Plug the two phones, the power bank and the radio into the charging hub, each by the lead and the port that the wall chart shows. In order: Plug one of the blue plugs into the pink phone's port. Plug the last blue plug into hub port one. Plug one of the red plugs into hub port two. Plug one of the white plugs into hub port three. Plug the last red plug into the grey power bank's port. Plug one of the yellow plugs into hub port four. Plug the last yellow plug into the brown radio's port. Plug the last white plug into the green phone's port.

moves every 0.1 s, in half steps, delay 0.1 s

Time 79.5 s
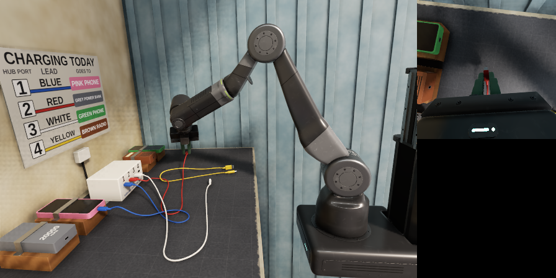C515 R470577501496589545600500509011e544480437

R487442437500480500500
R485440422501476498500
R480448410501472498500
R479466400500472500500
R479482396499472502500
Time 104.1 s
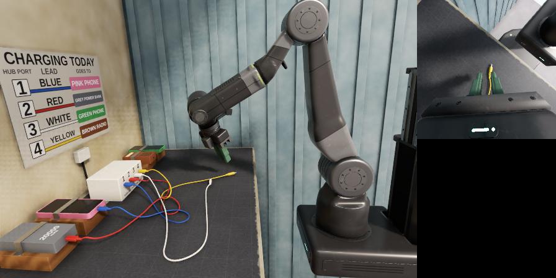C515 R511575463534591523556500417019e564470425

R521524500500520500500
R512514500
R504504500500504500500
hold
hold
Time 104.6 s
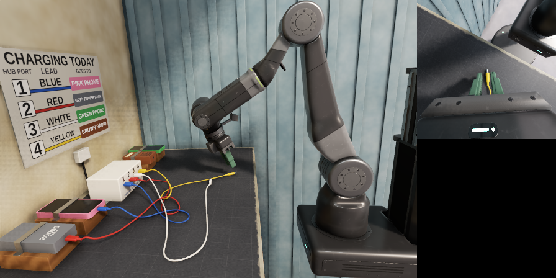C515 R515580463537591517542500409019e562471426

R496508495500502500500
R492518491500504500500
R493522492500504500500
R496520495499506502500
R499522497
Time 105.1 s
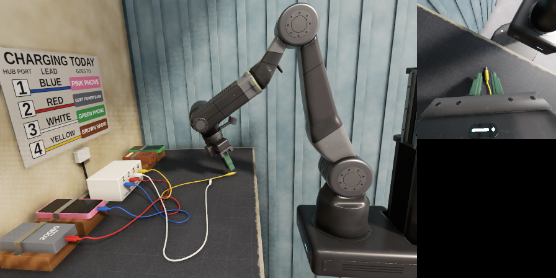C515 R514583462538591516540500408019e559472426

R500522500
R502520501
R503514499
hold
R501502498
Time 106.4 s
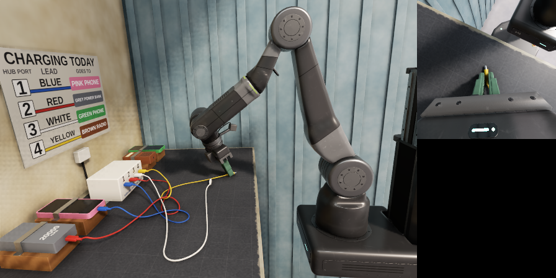C515 R513588462538591515538500408009e555473427

R503482499
R503464499
R503452499
R501456498
R500468500
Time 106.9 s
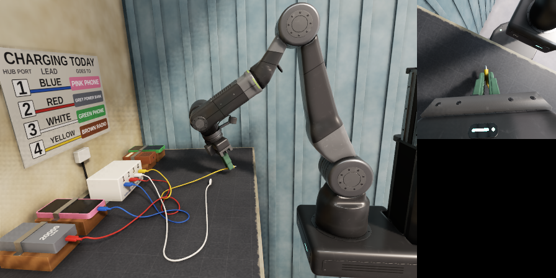C515 R514580462537592515538500408009e560472426

R502484501
R502494501
hold
hold
R496492502500490500500
R490482506500482500500
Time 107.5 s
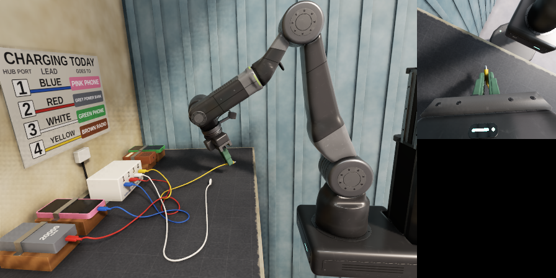C515 R513577462538591515538500408009e562471426

R482476508502472501500
R478476510502466501500
R477478512500464500500
R473480515500462500500
R472484516500462500500
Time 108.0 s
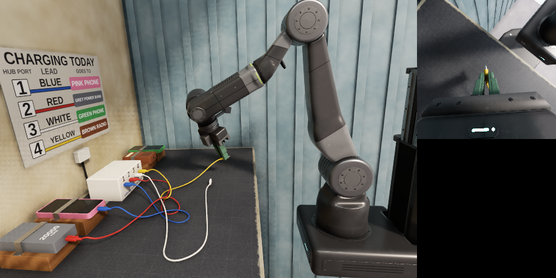C515 R509572465532591525561500420009e564470425

R471486514500462500500
R470488515500464500500
R470490515500464500500
R469494517502462501500
R469496517502462501500
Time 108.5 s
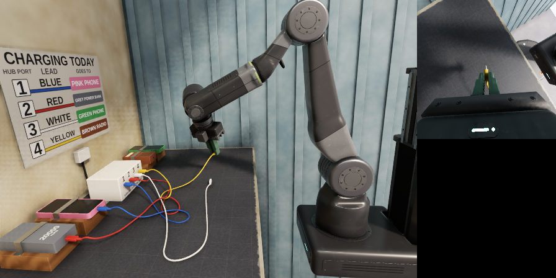C515 R500569469522591534584500446009e564470425

R469496517500462500500
R469498517500464500500
R469498514499464502500
R469498514499462502500
R469498517500462500500
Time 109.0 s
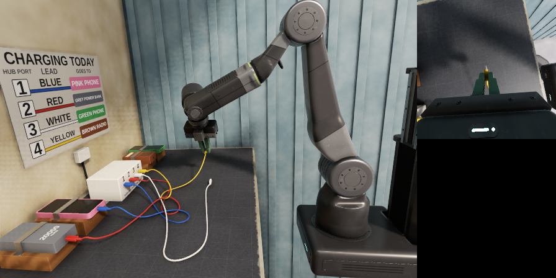C515 R492568473509591540598500478009e563470425

R469500517502462501500
R468500516502462501500
R468500516500464500500
R468500516500464500500
R470500515499462502500
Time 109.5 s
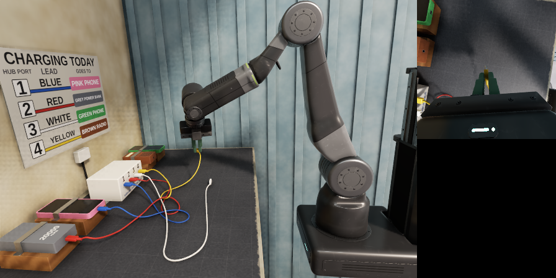C515 R483568478495591541599499513009e562471427

R472498516499462502500
R469500517500462500500
R468502516502464501500
R469502517502464501500
R470502515500462500500
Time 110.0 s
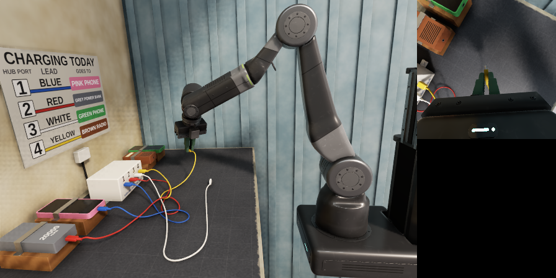C515 R474569483481591536589500546009e560472429

R470502515500462500500
R469502514499462502500
R469504514500464500500
R469506514500464500500
R468508512500462500500
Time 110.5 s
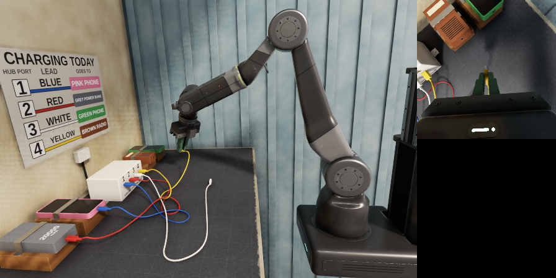C515 R466570487470591528568500574009e556474433

R469510510500462500500
R470510508502462501500
R470510508499462502500
R470512508499464502500
R467516506500464500500
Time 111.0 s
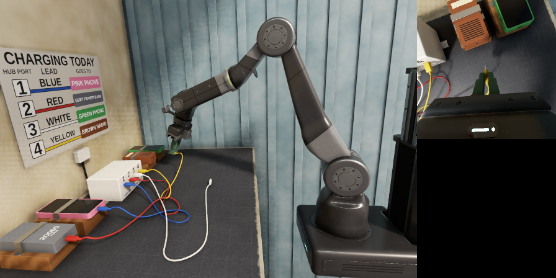C515 R457573490462591516538500592009e549477438

R465516505500466500500
R468516504500476500500
R473514503
R483508502
hold
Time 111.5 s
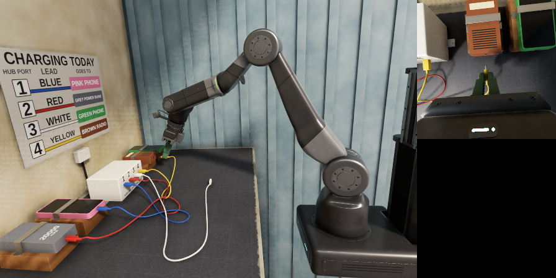C515 R448578492460591506515500599009e541482443

hold
hold
R492496502502498501500
R481496505
R479496504
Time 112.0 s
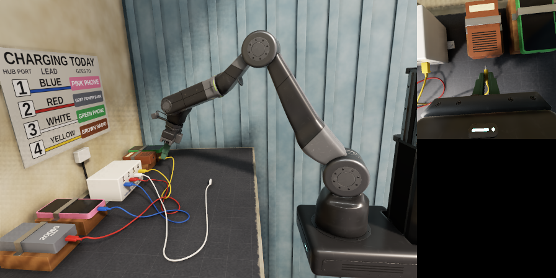C515 R446578492460591506515500599009e540483443

R485498503
R488498500
R488498500
R480498502
R470498504
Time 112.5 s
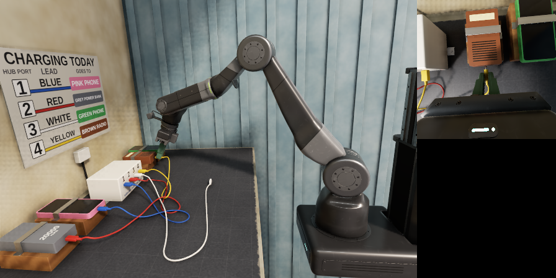C515 R442578494460591506515500599009e537485444

R473498503
hold
R491498500
R497498498
R498498499
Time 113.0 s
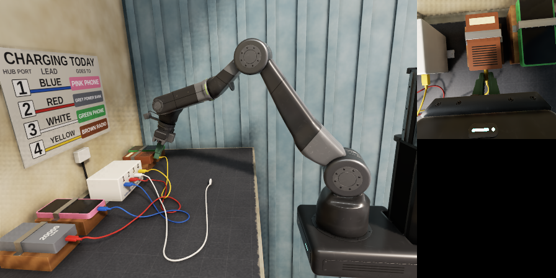C515 R440578494461592506515500599009e534487445

hold
hold
R501496498
R504496498
hold
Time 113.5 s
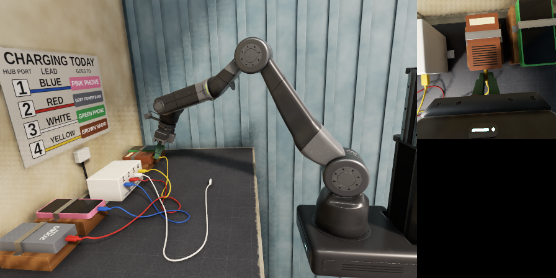C515 R440578494460591506515500599009e535487445

hold
R504496498
R504496498500500500514
R504496498500500500509
hold
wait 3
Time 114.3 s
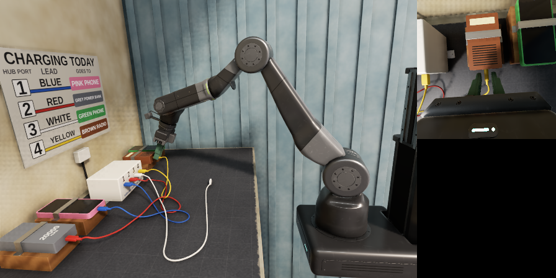C515 R440578494460591506515500599023e536486444

hold
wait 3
R509486496
R518472492500502500500
R533466482500514500500
R544470472500526500497
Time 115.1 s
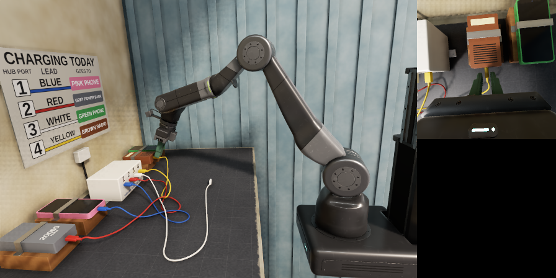C515 R442575493460591507515500599018e538485444

R549476463499534502507
R548484461500538500500
R546492460500538500500
R546498460500538500500
R546498460500538500500
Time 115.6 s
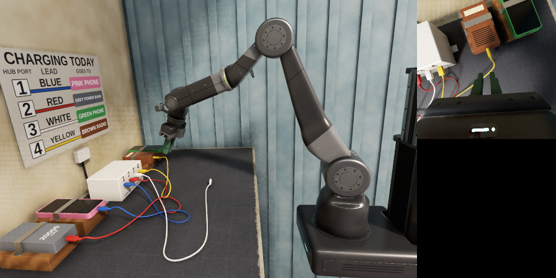C515 R453570484463591518544500590015e549477435

R546498460500538500500
R546498460500538500500
R546500460500540500500
R546500460500540500500
R546500460500538500500
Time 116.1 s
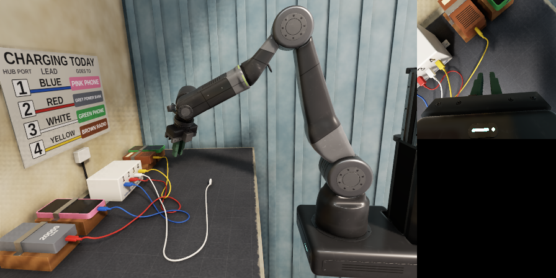C515 R465570473471591530573500569015e558472427

R546498460500538500500
R546500460500538500500
R546502460500538500500
R545506461500538500500
R545510461500540500500
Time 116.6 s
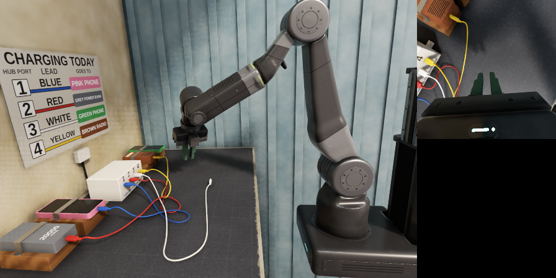C515 R477570462484591539592500539015e564470422

R544516463500540500500
R540524466500538500500
R537532468500536500500
R530534476500530500500
R521528484500520500500
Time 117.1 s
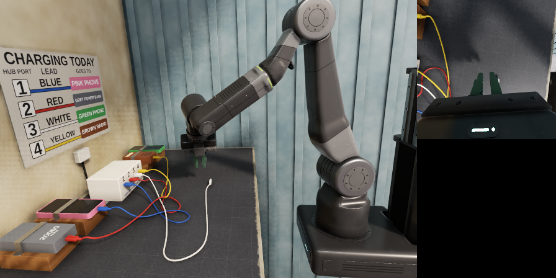C515 R488576453498590543600500505015e564470419

R511516493500510500500
R504506498
hold
hold
R503506495497502501500
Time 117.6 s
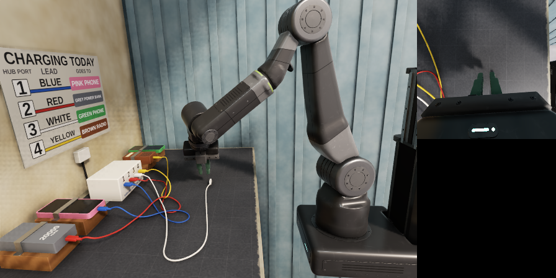C515 R490580450502590543600500495015e561471418

R504516489497506501500
R503520490498506499500
R501520494500506500500
R501518498500504500500
R504514500499502497500
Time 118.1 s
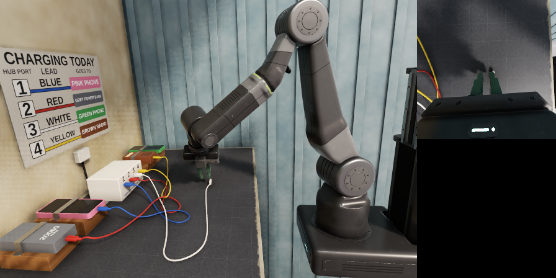C515 R491584449504591542600500491015e559472417

R513508501499500486500
R524504498497500473500
R526508499497500466500
R521512500497500466500
R524508498499500478500
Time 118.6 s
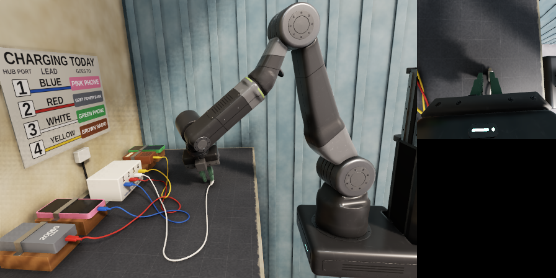C515 R494586448519590540598484490015e553474417

R530502496499500495500
R526500494499500513500
R512504495502500529500
R506506494503500534500
R505506496503500532500
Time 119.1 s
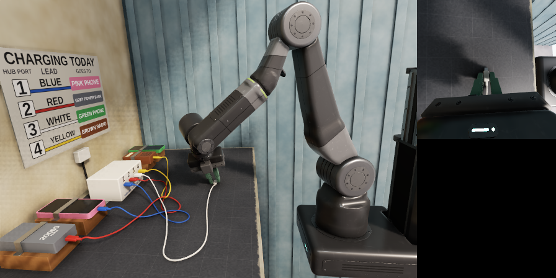C515 R499587447518590540598484490015e556473417

R504504498501500522500
hold
hold
R503502499500500500485
hold
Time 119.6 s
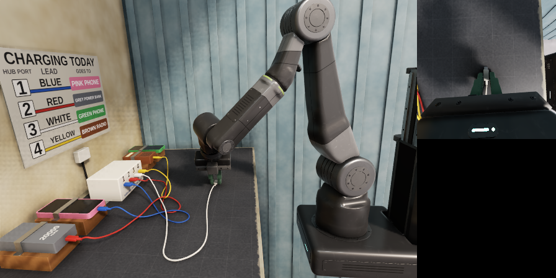C515 R500588447504591542600500490015e563471417

hold
hold
hold
R502502501
R502500501
R502492501
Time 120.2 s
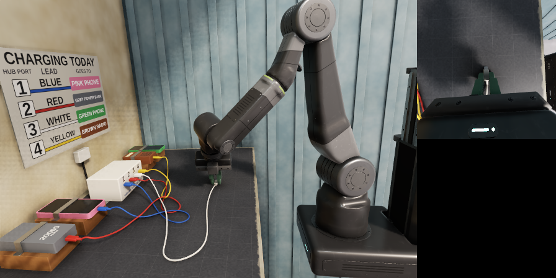C515 R500588446503591542600501490011e563470417

R502482501
R500464500
R500454500
R502456501
R502468501
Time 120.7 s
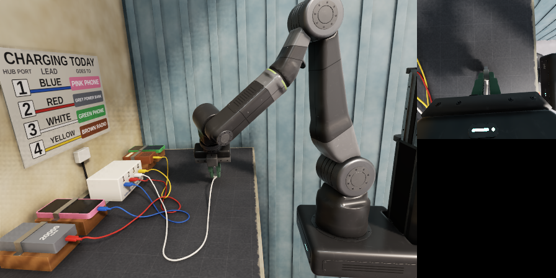C515 R500580446504591542600500490011e568469417

R500482500
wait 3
R502500501
hold
R501502503
hold
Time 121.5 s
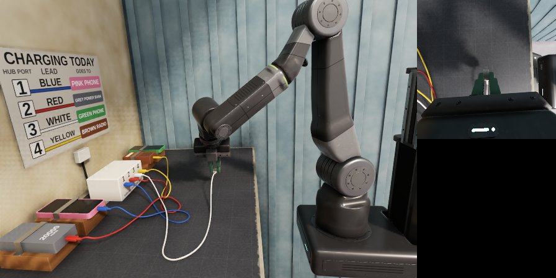C515 R500577446504591542600500490011e570468418

R500500500
hold
hold
R497488510500494500500
R493476521500488500500
R485464535500478500500
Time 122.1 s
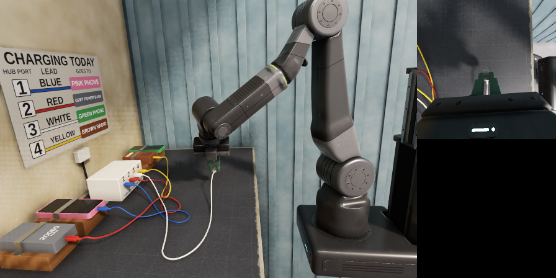C515 R499576448503591542600500493011e571468418

R478458547500470500500
R472460558500464500500
R470466564501464498500
R467476566502464501500
R466486568502464501500
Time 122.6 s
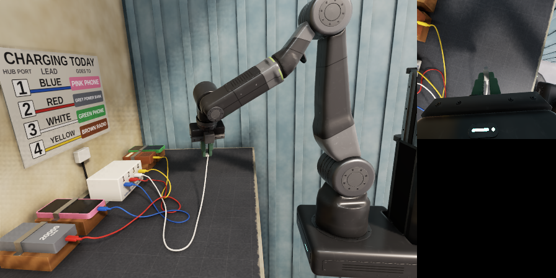C515 R492567462491591540598499522011e575467421

R468494569502464501500
R468498569502464501500
R468500569502464501500
R468500569500464500500
R467498571500464500500
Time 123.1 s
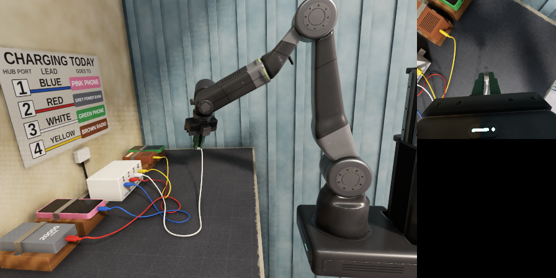C515 R483566481478591535585500553011e571468426

R465500570502462501500
R466502568503462499500
R469504567503464499500
R468506569500464500500
R468508569500464500500
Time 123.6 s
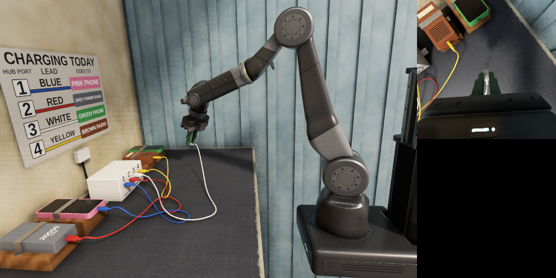C515 R474567500468591526562499578011e562472435

R466510568502464501500
R464514563502464501500
R457518556500464500500
R450524547500464500500
R442528536502466501500
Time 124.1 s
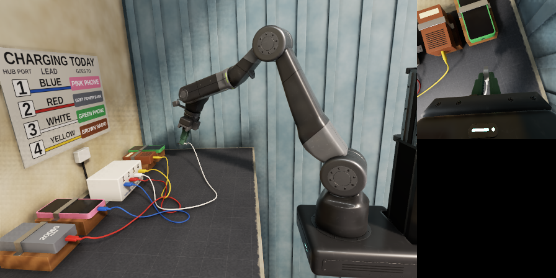C515 R463571517461591514533500595011e550479449

R442528525502470501500
R452524512502482501500
R468516504500492500500
R484506500
hold
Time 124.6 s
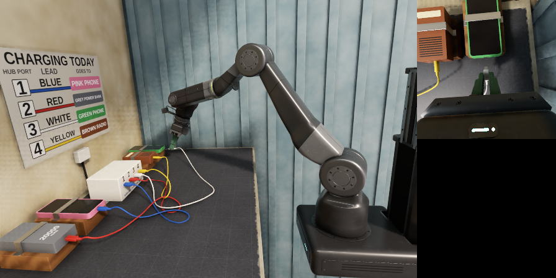C515 R451578522459591507515499599011e538489458

hold
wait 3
R503498495
hold
R502496497
hold
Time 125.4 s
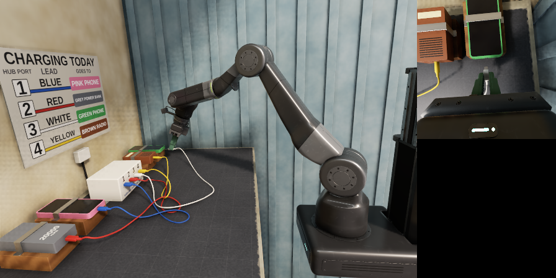C515 R451578522459591507515499599011e538490458

hold
R489498503501500503500
R478498506
R478498506
R485496503
R488496500
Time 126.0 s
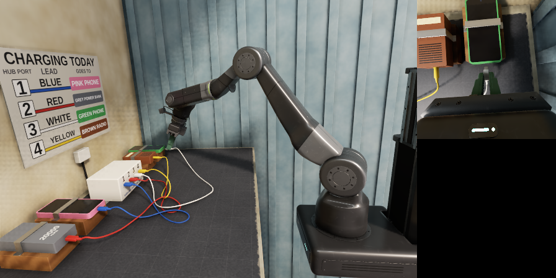C515 R447578523458591507515499599011e536492459

R488498500
R481498501
R474498501
R477498500
hold
